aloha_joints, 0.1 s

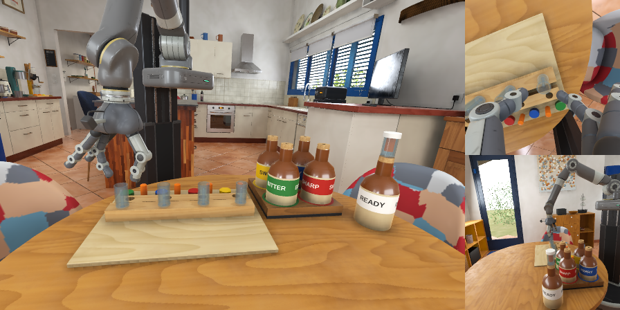R joints 51 53 -3 99 -7 33 93, 386 -443 142, -3 -1 -100, -91 -42 3, 55, tips 0 -40 176, 30 125 157, 0 38 178, -30 125 157. Torso joints 887. Camera 936 -707 348, -58 77 -26, 79 61 5
[0.884, 0.930, -0.050, 1.725, -0.118, 0.578, 1.621, 0.36, 0.000, -0.040, 0.176, 0.030, 0.125, 0.157, 0.000, 0.038, 0.178, -0.030, 0.125, 0.157, 0.887]

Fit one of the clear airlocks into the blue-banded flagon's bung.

[0.885, 0.934, -0.052, 1.724, -0.129, 0.570, 1.632, 0.36, 0.000, -0.041, 0.176, 0.030, 0.124, 0.157, 0.000, 0.038, 0.178, -0.030, 0.125, 0.157, 0.888]
